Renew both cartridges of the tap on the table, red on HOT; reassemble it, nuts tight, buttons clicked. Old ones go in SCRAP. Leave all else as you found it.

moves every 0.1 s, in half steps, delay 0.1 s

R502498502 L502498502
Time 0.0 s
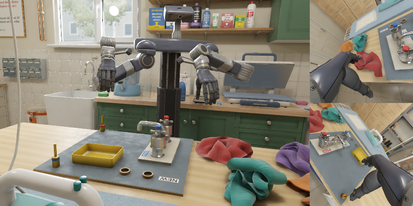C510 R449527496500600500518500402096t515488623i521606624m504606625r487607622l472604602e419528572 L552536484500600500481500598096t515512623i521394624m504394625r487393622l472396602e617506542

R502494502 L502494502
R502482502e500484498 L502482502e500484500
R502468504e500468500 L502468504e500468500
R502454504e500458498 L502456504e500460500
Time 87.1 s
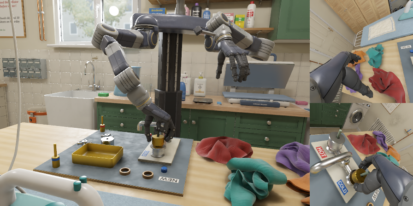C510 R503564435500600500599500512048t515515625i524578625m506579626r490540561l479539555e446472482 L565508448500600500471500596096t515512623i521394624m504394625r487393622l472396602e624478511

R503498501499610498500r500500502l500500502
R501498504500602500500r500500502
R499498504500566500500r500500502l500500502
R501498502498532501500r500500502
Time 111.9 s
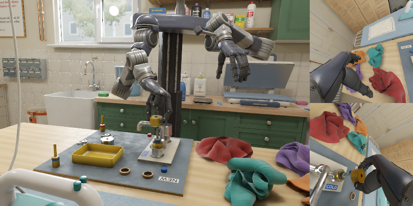C510 R502545431486595471587498451037t515519624i524571626m506570625r490542556l478541551e459531520 L565509448500600500471500596096t515512623i521394624m504394625r487393622l472396602e624478511

hold
hold
hold
hold
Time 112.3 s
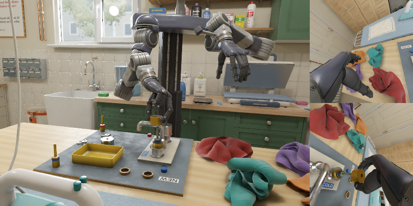C510 R502545431482591462588498452037t515519624i524571626m506571625r490543556l478542551e460533523 L565509448500600500471500596096t515512623i521394624m504394625r487393622l472396602e624478511

R492488528500502500500
R482478556
R473472580500502500500
R467476594503502501500e532524567
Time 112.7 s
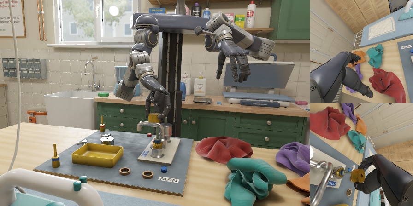C510 R499543437482591463587498451037t515519624i524571626m506571625r490543556l478542551e462535528 L565509447500600500471500596096t515512623i521394624m504394625r487393622l472396602e624478511

R463486602503502501500e559526580
R463498602
R466516597502502499500
R468534592e665492569
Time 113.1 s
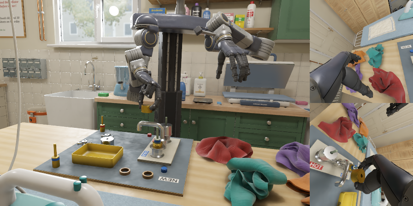C510 R491540458481591463587498450037t515519624i524571626m506571625r490543556l478542551e477540546 L565508448500600500471500596096t515512623i521394624m504394625r487393622l472396602e624478511

R473556580503502501500
R478578568504502501500
R483594552
R487600538503502501500e572464521
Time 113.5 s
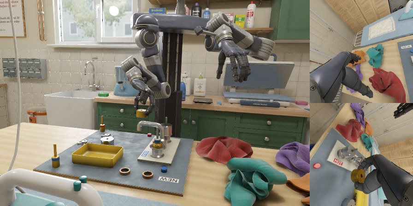C510 R485551474481591464585498448037t515519624i524571626m506571625r490543556l478542551e511535559 L566509448500600500471500596096t515512623i521394624m504394625r487393622l472396602e624478511

R493596523e547474510
R495586512503502501500e525486505
R498564507
R499538504t501515497i499492498m500494498
